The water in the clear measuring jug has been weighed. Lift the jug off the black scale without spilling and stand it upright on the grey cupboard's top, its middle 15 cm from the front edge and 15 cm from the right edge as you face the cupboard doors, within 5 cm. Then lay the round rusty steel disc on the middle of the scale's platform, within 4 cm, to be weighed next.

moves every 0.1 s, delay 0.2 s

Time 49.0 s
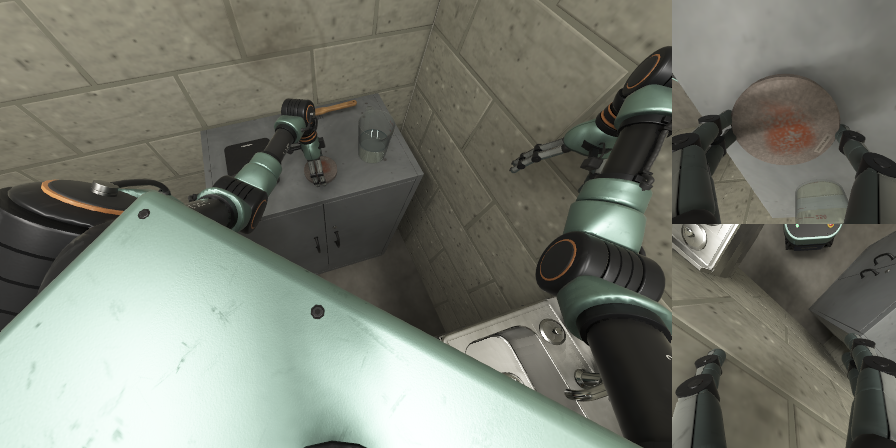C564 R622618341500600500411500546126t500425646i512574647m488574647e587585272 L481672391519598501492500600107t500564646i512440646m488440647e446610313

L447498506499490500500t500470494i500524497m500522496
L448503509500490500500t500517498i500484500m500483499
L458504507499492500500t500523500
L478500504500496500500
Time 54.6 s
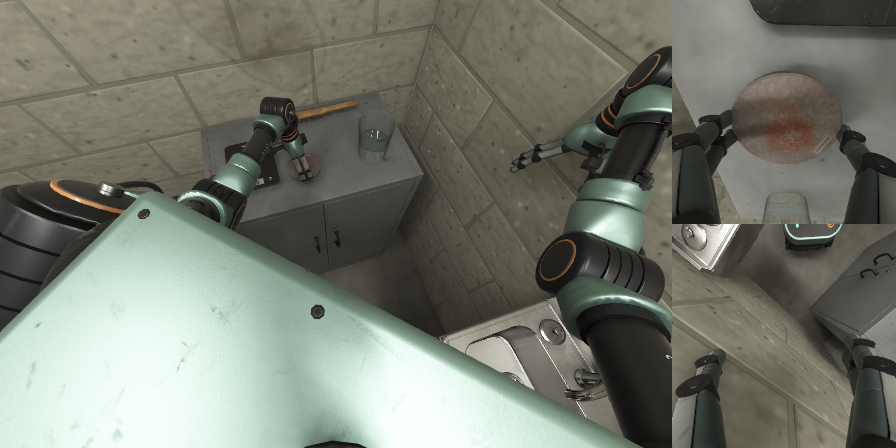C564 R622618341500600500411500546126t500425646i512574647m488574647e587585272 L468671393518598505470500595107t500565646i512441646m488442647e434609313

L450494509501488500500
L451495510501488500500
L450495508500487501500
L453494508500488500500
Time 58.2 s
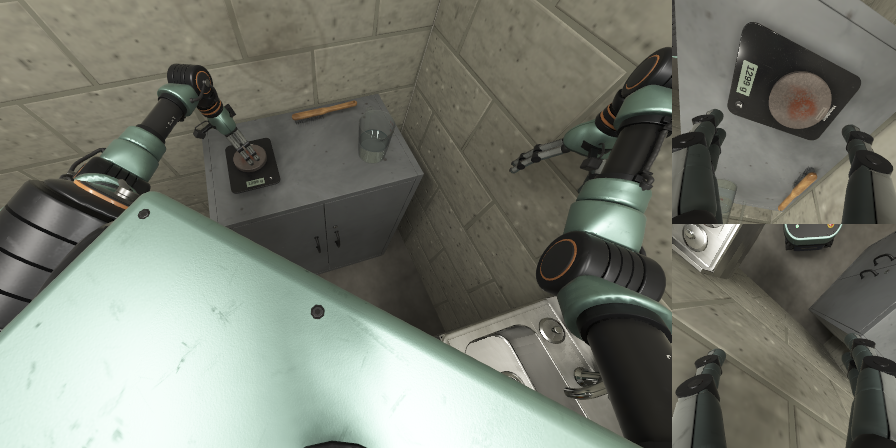C564 R623618341500600500411500546126t500425646i512574647m488574647e588585274 L424648394514598512438499578126t500575646i512426646m488426647e397589309

hold
hold
hold
hold
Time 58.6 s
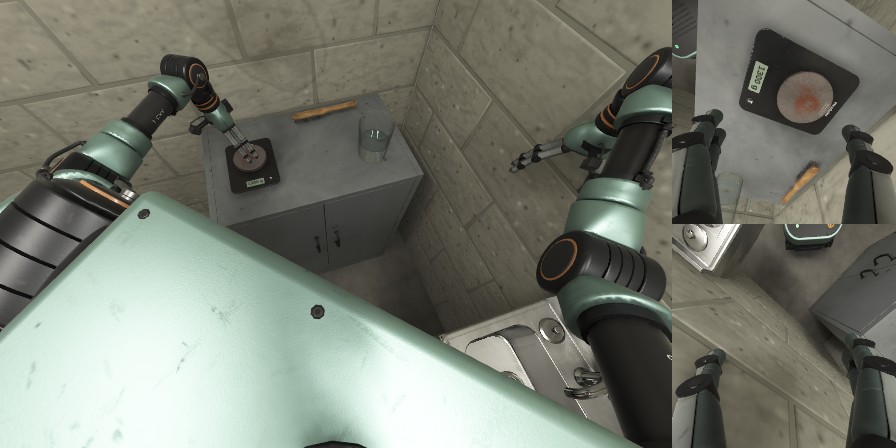C564 R623618341500600500411500546126t500425646i512574647m488574647e588585274 L425645393515598512438500578126t500575646i512426646m488426647e396587308

hold
hold
hold
hold
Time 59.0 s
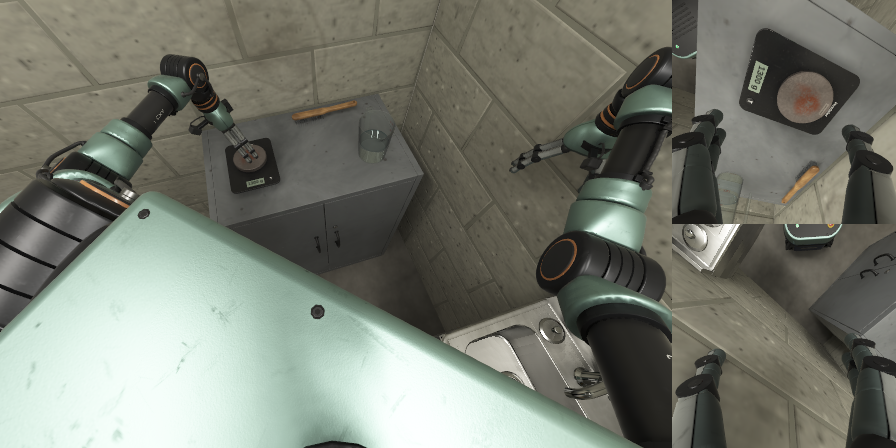C564 R623618341500600500411500546126t500425646i512574647m488574647e588585274 L425645393515598512438500578126t500575646i512426646m488426647e396587308

hold
hold
hold
hold
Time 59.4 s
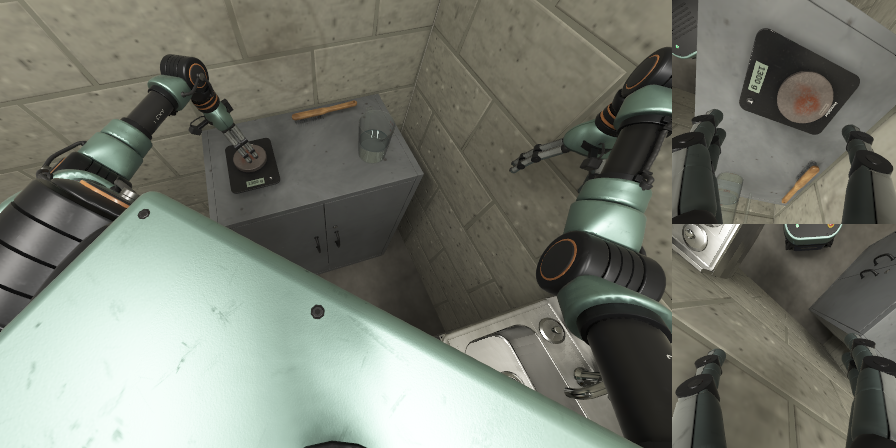C564 R623618341500600500411500546126t500425646i512574647m488574647e588585274 L425645393515598512438500578126t500575646i512426646m488426647e396587309

done
